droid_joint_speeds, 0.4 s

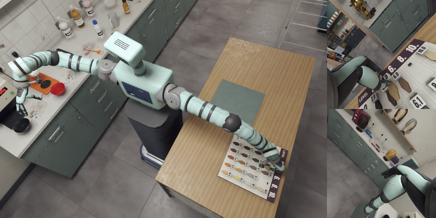R joints 101 88 -54 95 133 -115 71, 441 -343 1429, 0 0 -100, 100 0 0, 81, tips 13 -10 103, 18 89 104, 3 90 105. L joints 31 96 -131 53 39 17 144, 44 853 949, 2 -6 -100, -2 -100 6, 6, tips 13 -26 105, 13 -51 106, 6 -38 53. Torso joints 374. Base. Camera 529 557 2213, -39 -33 -86, -48 87 -12

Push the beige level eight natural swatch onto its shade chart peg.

[0.00, 0.01, 0.00, 0.01, 0.01, 0.00, 0.01, 0.00, 0.000, 0.000, 0.000, 0.000, 0.000, 0.000, 0.000, 0.000, 0.000, 0.48, -0.36, -0.60, -0.28, -0.45, 0.04, 0.86, 1.00, 0.000, 0.000, 0.000, 0.000, 0.000, 0.000, 0.000, 0.000, 0.000, 0.000, 0.000, 0.000, 0.000]
